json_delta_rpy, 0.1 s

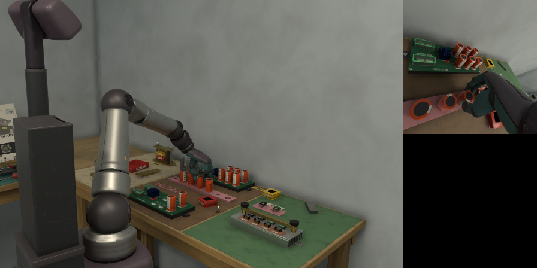R 589 282 54, 0 0 -100, 86 -52 0, 25, tips 14 26 125, 25 66 126, 6 66 126, -10 40 66, -21 39 60. Base. Camera -333 -884 574, 60 77 -22, 79 -62 2

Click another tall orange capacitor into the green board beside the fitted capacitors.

{"arm": {"grip": 0.23}}
